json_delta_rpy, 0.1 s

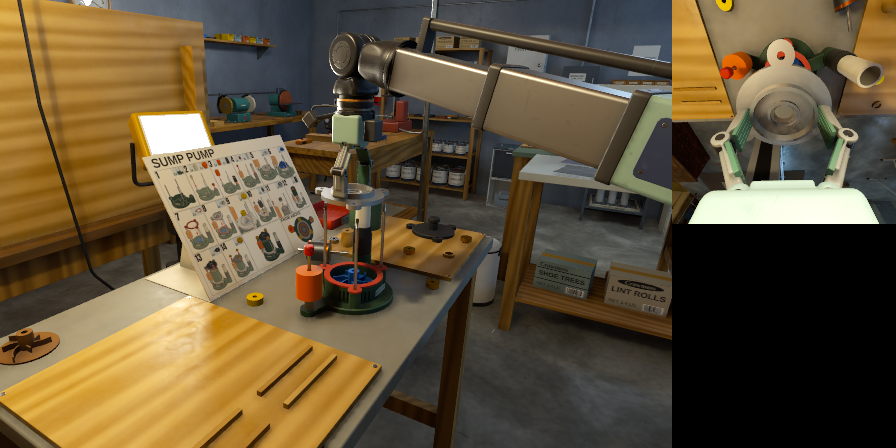R 745 -193 210, 0 0 -100, 2 -100 0, 79. Base. Camera 372 487 406, 49 -81 -32, -86 -52 2

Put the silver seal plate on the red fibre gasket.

{"arm": {"position": {"x": 0.8, "y": -0.5, "z": -1.2}, "rotation": {"roll": 0.3, "pitch": -0.1, "yaw": 0.1}, "grip": 0.67}}
